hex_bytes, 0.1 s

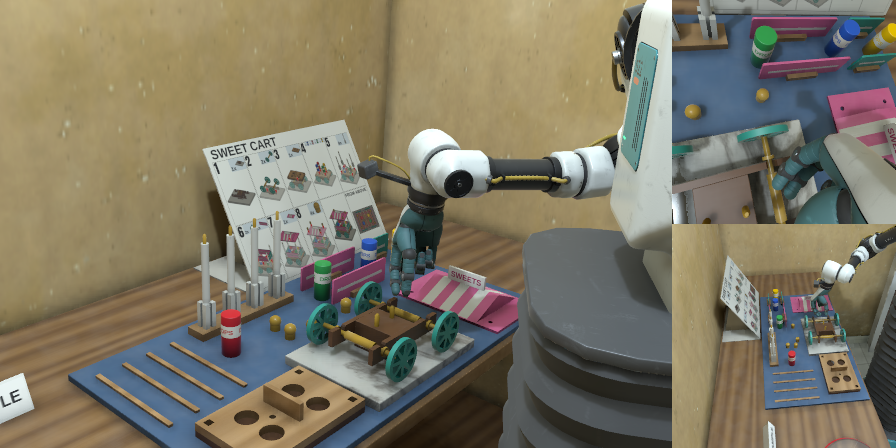R 128 499 1078, -6 87 -49, -7 48 87, 30, tips 15 24 125, 23 70 125, 6 69 126, -10 40 66, -21 39 60. Base. Camera 617, 1 34 94, 100 -3 0

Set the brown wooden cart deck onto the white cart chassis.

8257EA7FA7FB7D5718AFB800800800800800800800800800800800800800800800800800800
